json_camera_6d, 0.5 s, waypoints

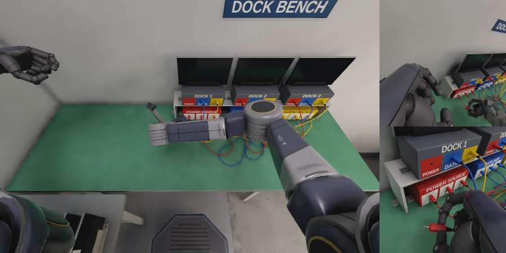R -66 -1 717, -28 20 94, 82 -46 34, 1, tips 18 35 107, 24 57 108, 7 45 62, -10 43 55, -22 42 51. L -383 -145 435, 81 46 36, -19 79 -58, 12, tips 18 -28 107, 17 -66 108, 6 -43 74, -10 -40 66, -21 -39 59. Base. Head 0 54. Camera 1494, 0 -59 -81
{"right": {"position": [-0.066, -0.001, 0.717], "rotation": [-0.503, -0.863, 0.035, 0.818, -0.463, 0.341], "gripper": 0.001, "thumb": [0.018, 0.035, 0.107], "index": [0.024, 0.057, 0.108], "middle": [0.007, 0.045, 0.062], "ring": [-0.010, 0.043, 0.055], "little": [-0.022, 0.042, 0.051]}, "left": {"position": [-0.383, -0.145, 0.435], "rotation": [0.548, -0.404, -0.732, -0.190, 0.792, -0.580], "gripper": 0.012, "thumb": [0.018, -0.028, 0.107], "index": [0.017, -0.066, 0.108], "middle": [0.006, -0.043, 0.074], "ring": [-0.010, -0.040, 0.066], "little": [-0.021, -0.039, 0.059]}, "base": [0.000, 0.000, 0.000], "head": [0.002, 0.942]}

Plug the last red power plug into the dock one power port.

{"right": {"position": [-0.009, -0.043, 0.708], "rotation": [-0.087, -0.989, 0.122, 0.995, -0.080, 0.063], "gripper": 0.001, "thumb": [0.019, 0.048, 0.099], "index": [0.021, 0.045, 0.101], "middle": [0.007, 0.045, 0.062], "ring": [-0.010, 0.044, 0.055], "little": [-0.021, 0.042, 0.051]}, "left": {"position": [-0.383, -0.145, 0.435], "rotation": [0.550, -0.403, -0.732, -0.190, 0.792, -0.580], "gripper": 0.012, "thumb": [0.018, -0.028, 0.107], "index": [0.018, -0.066, 0.108], "middle": [0.006, -0.044, 0.074], "ring": [-0.010, -0.040, 0.066], "little": [-0.021, -0.040, 0.059]}, "base": [0.000, 0.000, 0.000], "head": [-0.001, 0.940]}
